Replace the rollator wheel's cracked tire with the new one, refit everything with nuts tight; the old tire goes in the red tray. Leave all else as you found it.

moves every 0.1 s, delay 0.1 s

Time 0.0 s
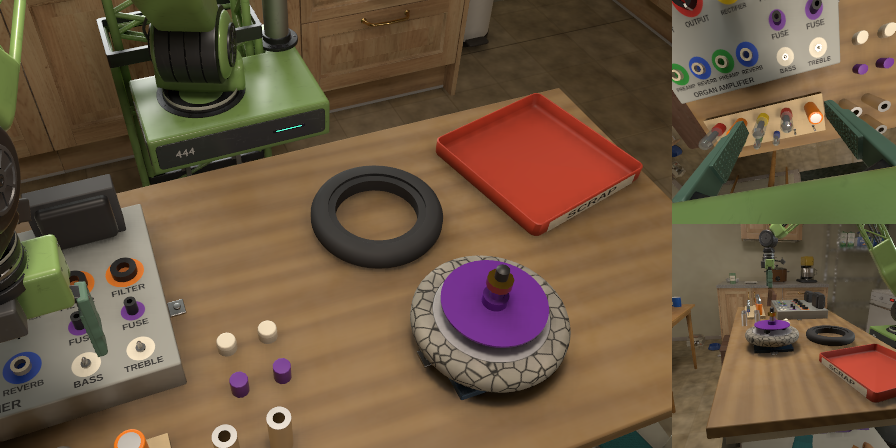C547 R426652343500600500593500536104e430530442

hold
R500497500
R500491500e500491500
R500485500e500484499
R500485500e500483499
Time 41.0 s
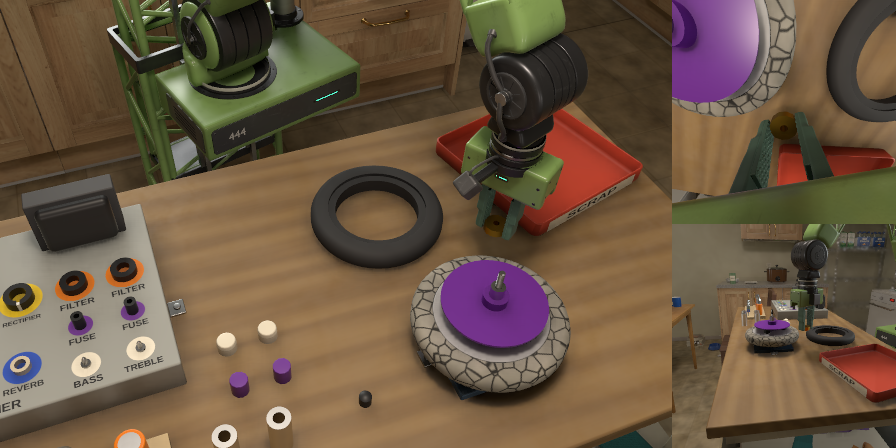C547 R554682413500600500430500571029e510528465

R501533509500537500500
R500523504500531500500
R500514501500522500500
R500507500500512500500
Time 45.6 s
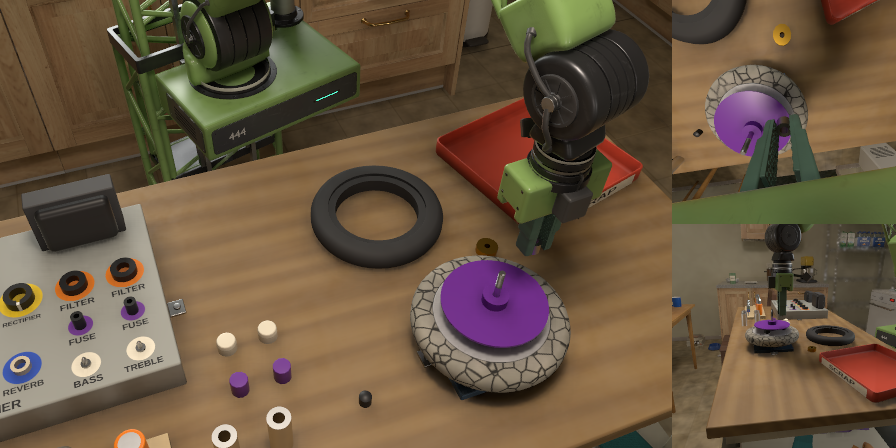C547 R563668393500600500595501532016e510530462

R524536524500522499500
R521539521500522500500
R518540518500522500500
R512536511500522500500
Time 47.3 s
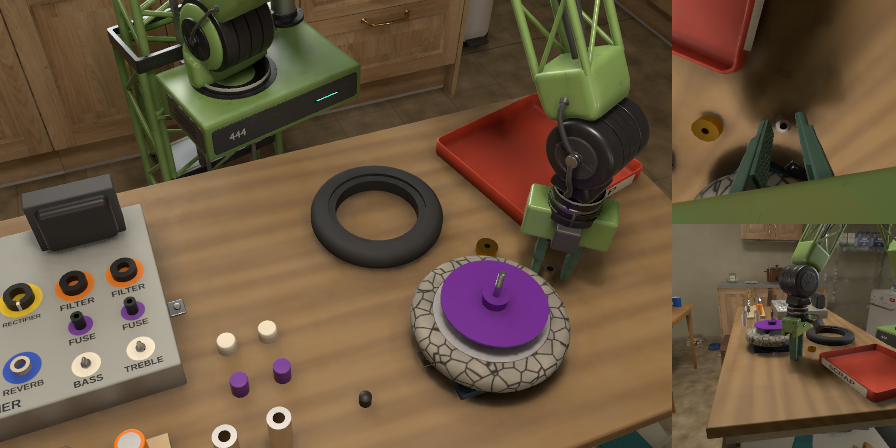C547 R575691405500600500595500468030e524538458

R490453490500519500500
R483453483500527500500
R477457478500533500500
R474463473500536500500
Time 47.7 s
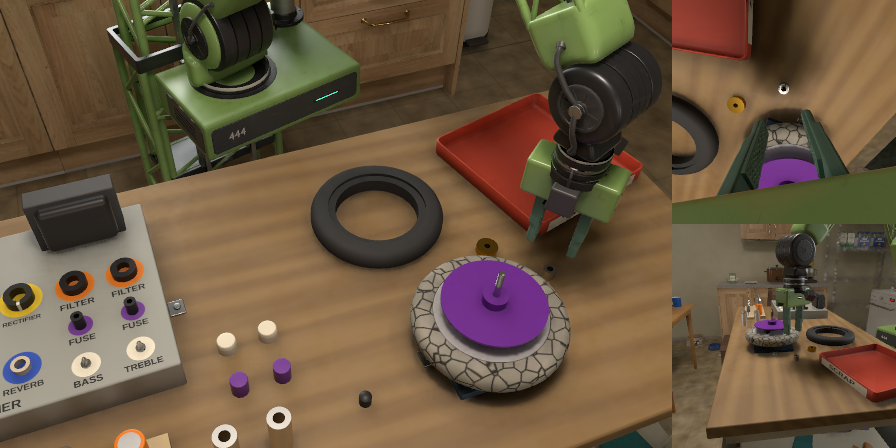C547 R568671398500600500576500435044e512530463

R471467471500536500500
R468472468500536500500
R467478467500535500500
R470490470500527500500
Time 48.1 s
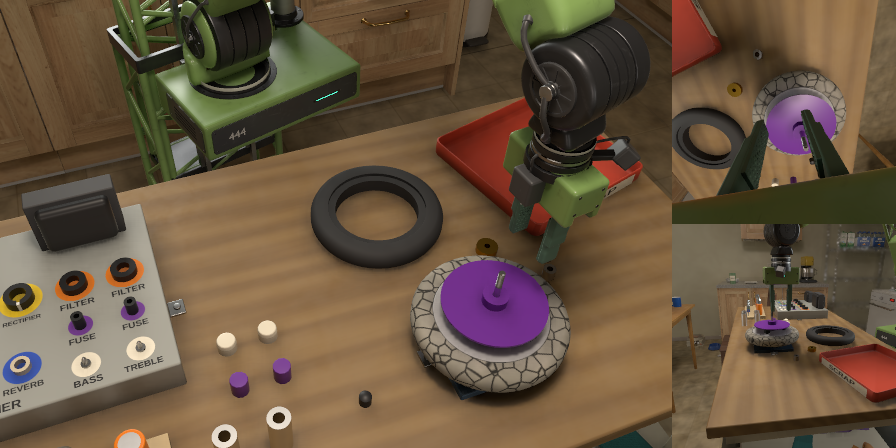C547 R555658385500600500532500405044e501526461

R476507476500518501500
R487527486500509501500
R495539495
R500536500
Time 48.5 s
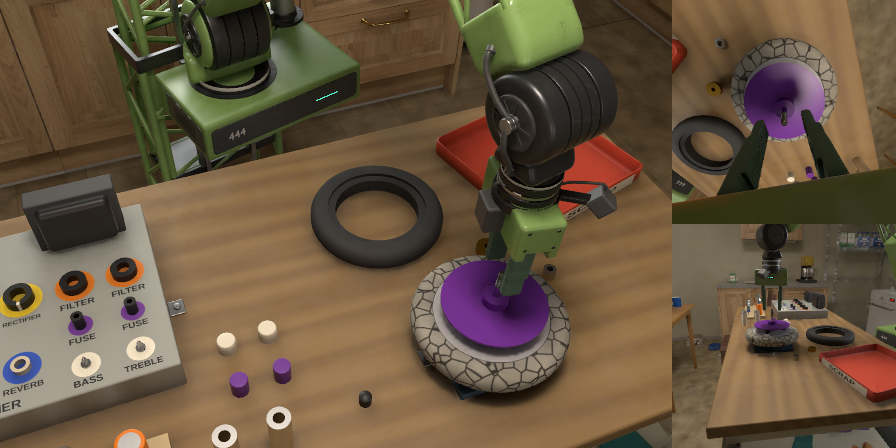C547 R548668378500600500515500401044e501530454

R500525501
R500513501
R500507499500500500460
R500502500500500500460
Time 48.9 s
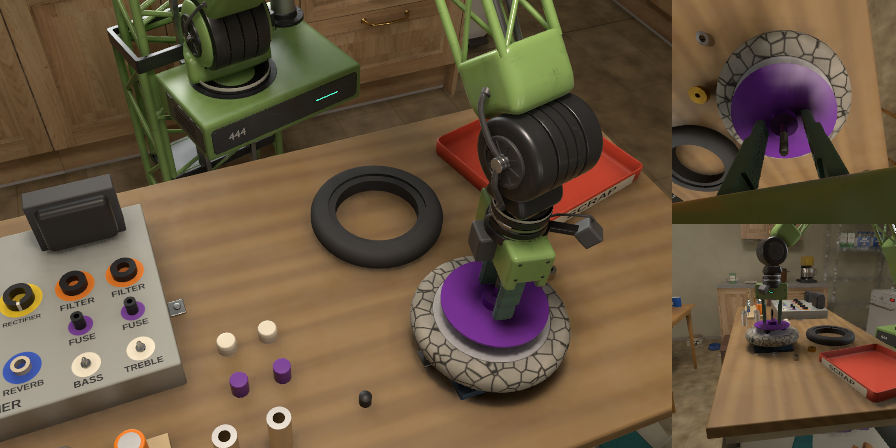C547 R548675378500600500515500401043e503533450

R500500500500500500460
R500500500500500500467
hold
hold
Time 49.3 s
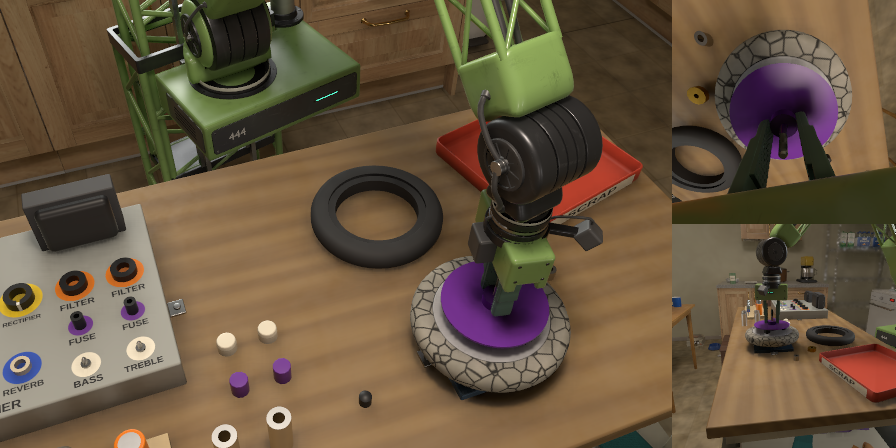C547 R548675378500600500515500401030e503533450

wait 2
R500487500
R500473500
R500461501
R503459501
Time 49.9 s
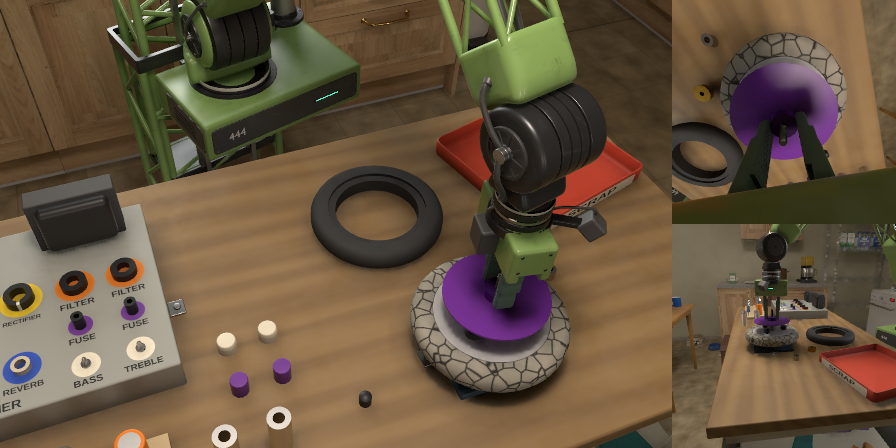C547 R548668378500600500515500401030e500529455

R512468508500503500500
R524484516500505500500
R534498523500508500500
R539504527500510500500
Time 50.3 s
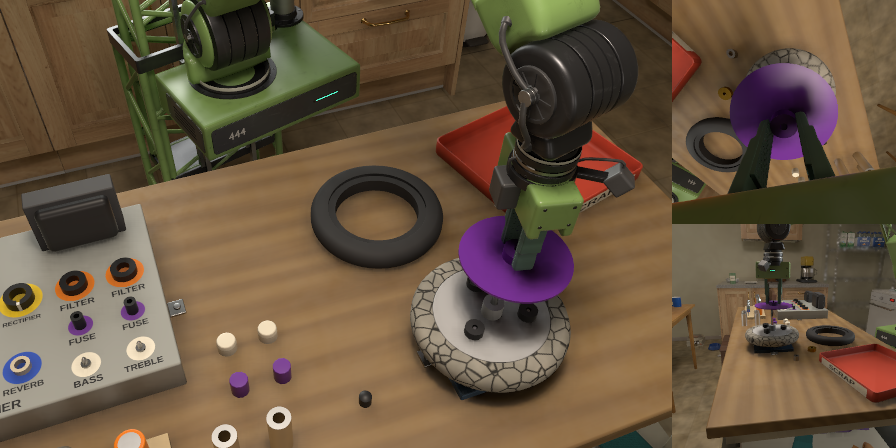C547 R555657383500600500510500401030e503527462

R541509529500510500500
R542512529500510499500
R541513529500511499500
R540514528501511500500
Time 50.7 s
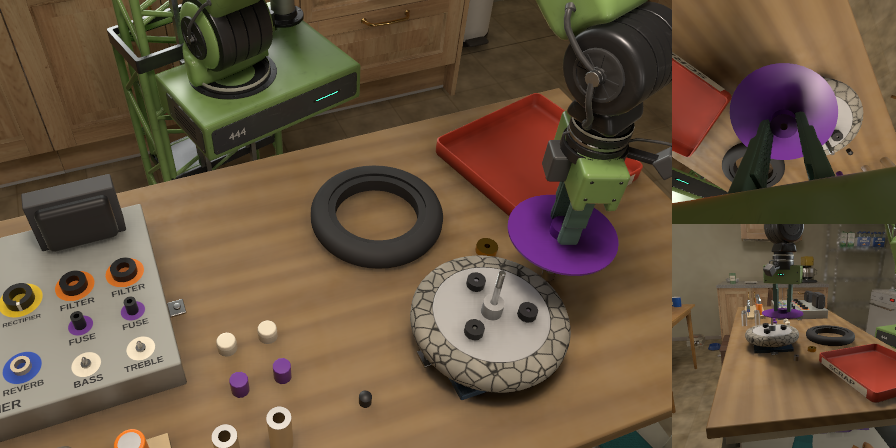C547 R573661396500600499494499400030e513529466

R540517527501510500500
R540519527500510500500
R539519528500511499500
R538522527500511499500
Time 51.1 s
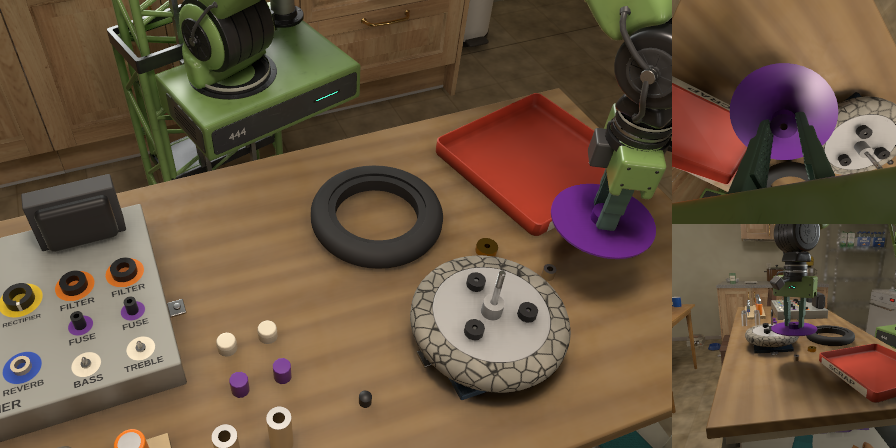C547 R590668408499600500478500402030e525533469

R536526525500510500500
R534529523500510500500
R528535518500508499500
R519538513500505499500
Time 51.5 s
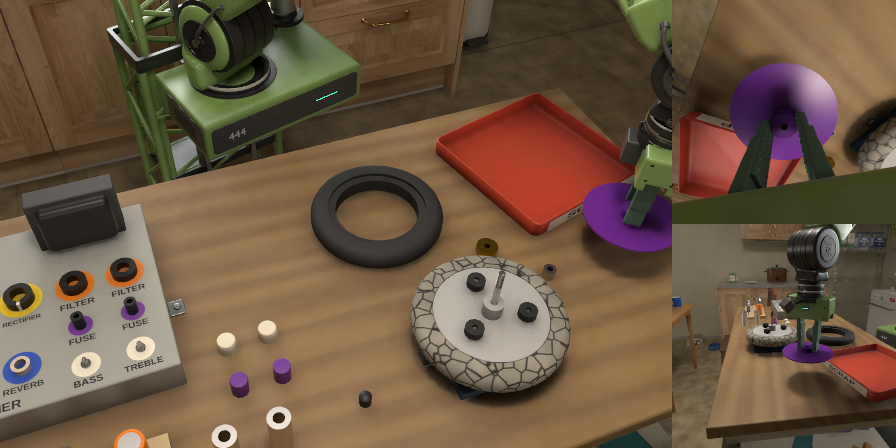C547 R605680418500600500463500407030e538541470

R510534507
R503526503
R500516500
R500510499
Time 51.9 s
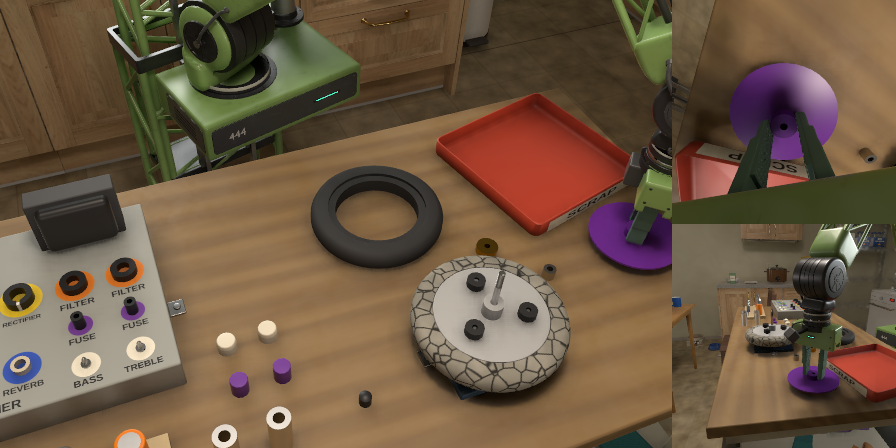C547 R609693421500600500461500408030e545547468

R499505500
R499503500500500500514
hold
hold
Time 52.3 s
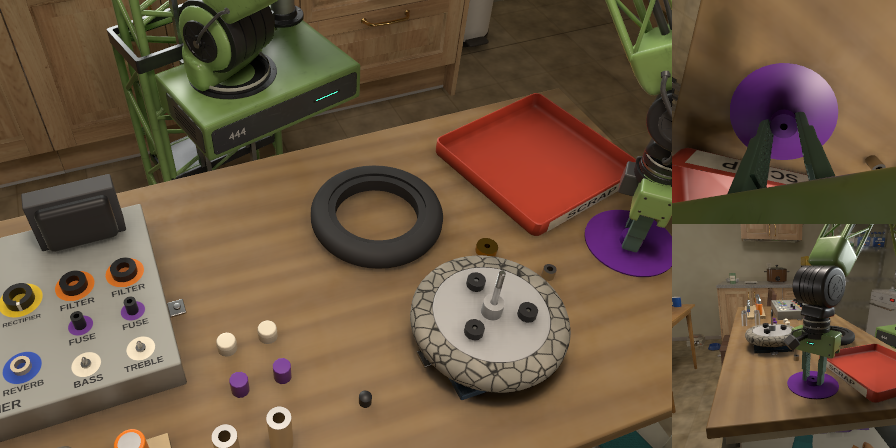C547 R609696421500600500461500408033e546548467

hold
hold
hold
R500490500
R499478499500500500486
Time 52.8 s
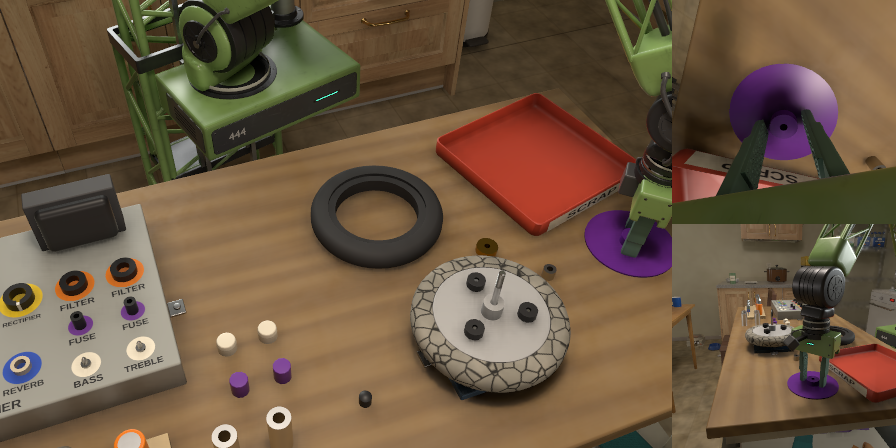C547 R609696421500600500461500408044e545547467

R492466494500502500500
R485461487500504500500
R478459481500505500500
R474461478500506500500
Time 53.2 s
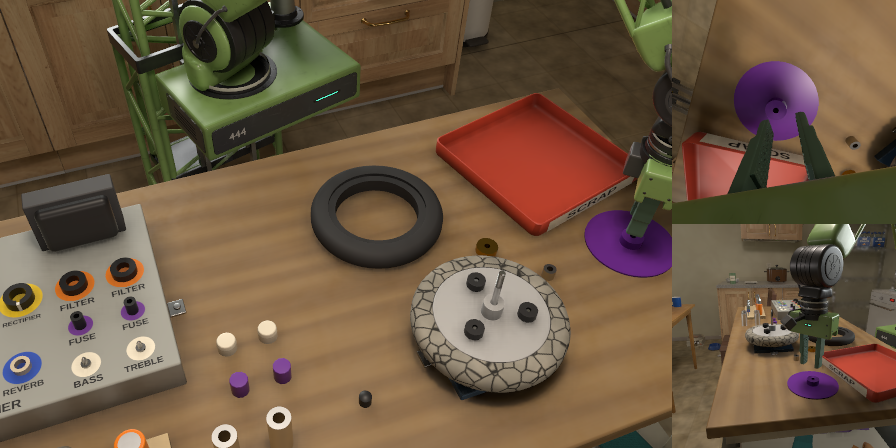C547 R605681417500600500457500410030e535539470

R471465474500506500500
R470467473500506501500
R468470473500506501500
R467472472500507500500
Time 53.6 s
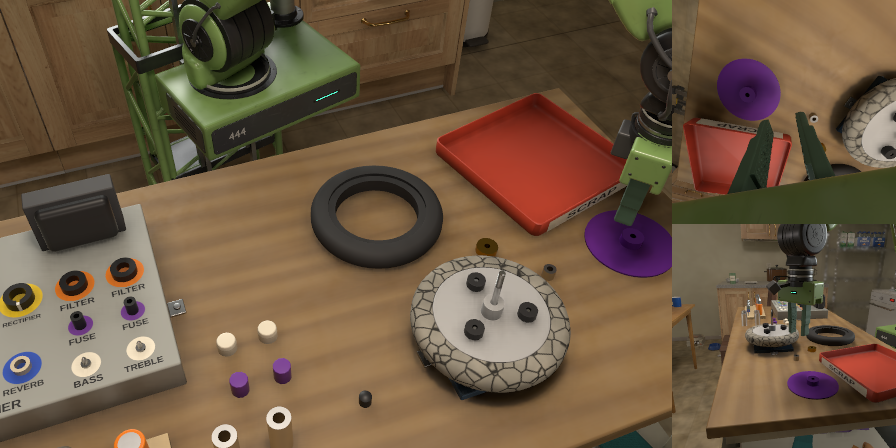C547 R592665406500600500449500414030e522532468

R466474470500507500500
R466477469500506500500
R464481469500506500500
R462485468500507501500
